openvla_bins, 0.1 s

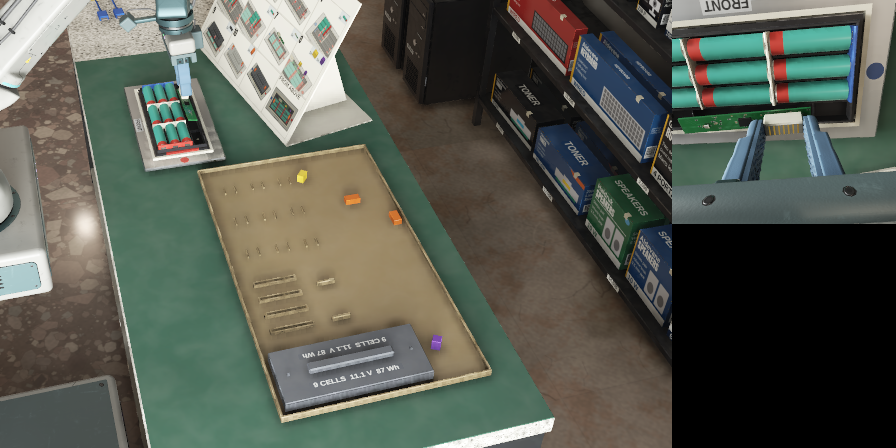R -293 -270 1897, 2 78 63, -30 -59 75, 33. Base. Camera 1105, 4 -76 -65

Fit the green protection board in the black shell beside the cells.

128 129 129 128 127 127 0 128 128 128
